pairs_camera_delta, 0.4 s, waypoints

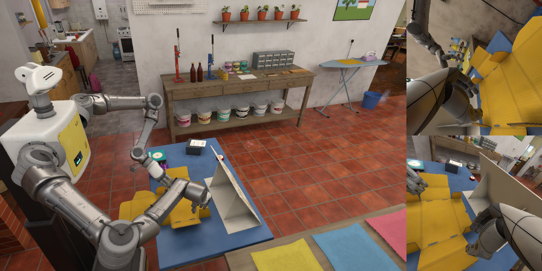R -31 350 1091, -24 82 52, 53 -34 77, 35, tips 14 25 134, 25 76 135, 7 76 135, -11 77 131. L -201 264 1256, 50 57 65, -56 -36 75, 35, tips 14 -26 134, 25 -76 135, 7 -76 135, -11 -76 131. Base. Camera 1821, 0 -84 -54

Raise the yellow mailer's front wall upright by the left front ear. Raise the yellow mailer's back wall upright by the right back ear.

R: position x=+40 y=-4 z=+16 rotation rx=+5.5 ry=-22.8 rz=-13.4 grip=+1 thumb thumb_x=+0 thumb_y=+0 thumb_z=+0 index index_x=+0 index_y=+1 index_z=+0 middle middle_x=+0 middle_y=+1 middle_z=+0 ring ring_x=+0 ring_y=+0 ring_z=+1 | L: position x=-57 y=-22 z=+1 rotation rx=+9.7 ry=+22.7 rz=-2.9 grip=-1 thumb thumb_x=+0 thumb_y=+0 thumb_z=+0 index index_x=+0 index_y=+0 index_z=+0 middle middle_x=+0 middle_y=+0 middle_z=+0 ring ring_x=+0 ring_y=+0 ring_z=+0
